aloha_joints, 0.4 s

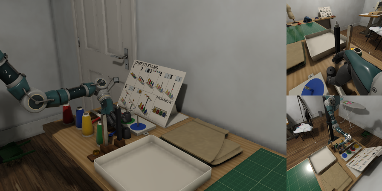R joints 22 14 20 65 -47 -98 150, 433 -547 850, 18 -62 -77, -96 -27 -1, 53, tips 15 13 124, 24 80 125, 6 81 125, -10 40 66, -21 39 60. Torso joints 806. Base. Camera -473 -1095 1384, 84 41 -35, 43 -90 -2
[0.388, 0.244, 0.350, 1.129, -0.822, -1.708, 2.625, 0.55, 0.015, 0.013, 0.124, 0.024, 0.080, 0.125, 0.006, 0.081, 0.125, -0.010, 0.040, 0.066, -0.021, 0.039, 0.060, 0.806, 0.000, 0.000, 0.000]

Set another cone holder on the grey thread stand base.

[0.423, 0.257, 0.354, 0.972, -0.819, -1.617, 2.706, 0.46, 0.015, 0.018, 0.124, 0.024, 0.075, 0.125, 0.006, 0.076, 0.125, -0.010, 0.040, 0.066, -0.021, 0.039, 0.060, 0.806, 0.000, 0.000, 0.000]
